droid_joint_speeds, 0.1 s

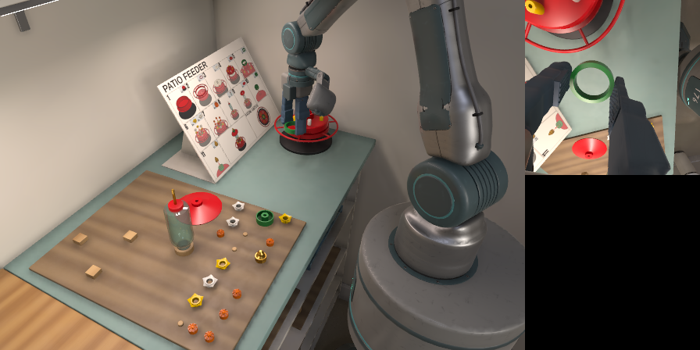R joints 29 20 114 2 49 -90, 434 -222 132, -5 5 -100, -86 51 6, 52. Torso joints 180. Base. Camera 64 645 694, 39 -69 -61, -88 -48 -1

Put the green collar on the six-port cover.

[0.46, 0.34, -0.58, 0.05, 0.22, -0.57, 0.47, 0.000, 0.000, 0.000, 0.00]
